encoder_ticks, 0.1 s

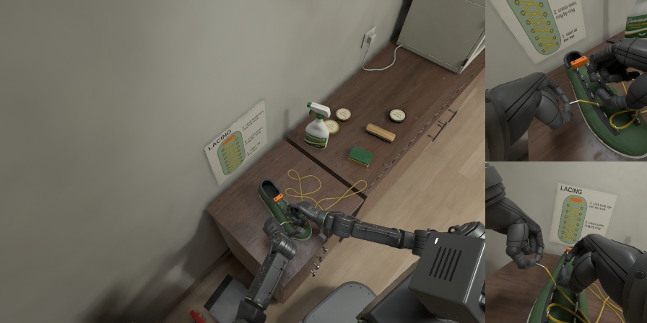R joints 6 16 -39 107 -17 -32 67, 508 15 107, 45 56 -69, 87 -8 49, 5, tips 14 27 90, 15 52 91, 5 36 62, -8 33 56, -18 33 50. L joints 47 42 -74 112 22 -58 85, 507 69 95, 5 -36 -93, -100 -3 -5, 0, tips 14 -32 90, 16 -44 92, 5 -36 57, -9 -35 50, -18 -34 46. Torso joints 779. Base. Camera 193 322 1295, 46 -22 -86, -59 -80 -10
2119,2225,1606,3270,1851,1683,2811,5,14,27,90,15,52,91,5,36,62,-8,33,56,-18,33,50,2585,2527,1206,3317,2296,1392,3010,0,14,-32,90,16,-44,92,5,-36,57,-9,-35,50,-18,-34,46,779,0,0,2048

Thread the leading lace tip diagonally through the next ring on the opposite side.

2114,2174,1594,3241,1813,1685,2805,4,14,26,90,15,51,92,5,36,62,-8,34,56,-17,33,50,2585,2527,1206,3317,2297,1392,3010,0,14,-34,89,16,-41,91,5,-36,57,-9,-35,50,-17,-34,46,779,0,0,2048
